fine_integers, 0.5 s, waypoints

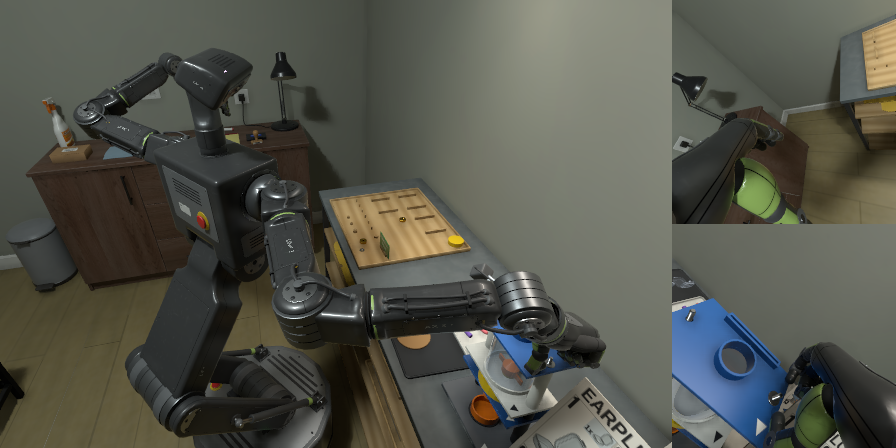R 121 -779 264, 5 -13 -99, 89 -45 10, 24, tips 17 17 106, 17 68 108, 7 44 74, -10 41 65, -22 39 59. L 312 482 386, 0 0 -100, -100 0 0, 96, tips 15 12 123, 21 -106 124, 4 -106 125, -13 -107 122, -28 -104 102. Base. Camera -415 -793 815, 61 57 -55, 67 -74 -3
12091,-77911,26432,25595,15684,-470,2364,1714,1723,10646,1711,6798,10769,659,4378,7362,-1012,4134,6451,-2185,3947,5936,31153,48177,38583,-22208,22204,-9,9600,1504,1199,12309,2110,-10565,12424,399,-10619,12530,-1255,-10690,12154,-2815,-10436,10222,0,0,0

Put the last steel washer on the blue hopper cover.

12167,-77871,27962,25576,15675,-457,1531,1736,2583,10652,1772,6833,10748,660,4380,7375,-1016,4079,6490,-2158,3952,5944,31175,48223,38553,-22221,22219,-4,9600,1500,1196,12309,2112,-10563,12425,399,-10617,12531,-1257,-10691,12154,-2817,-10435,10223,-2,2,0
